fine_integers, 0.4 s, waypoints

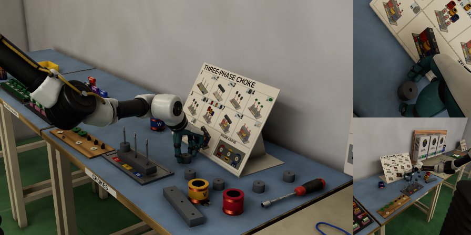R 442 -610 23, 0 0 -100, 90 -43 0, 49, tips 15 15 124, 24 79 125, 6 79 125, -10 40 66, -21 39 60. Base. Camera -879 -887 663, 91 21 -35, 22 -98 -1
44242,-60953,2329,-26576,-16700,5,4909,1454,1495,12438,2351,7882,12549,596,7926,12517,-972,4009,6559,-2109,3893,5956,0,0,0

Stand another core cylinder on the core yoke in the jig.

44098,-60949,2324,-26587,-16704,20,4941,1465,1470,12439,2349,7900,12550,593,7930,12513,-976,4014,6548,-2089,3955,5880,-13,-20,-1
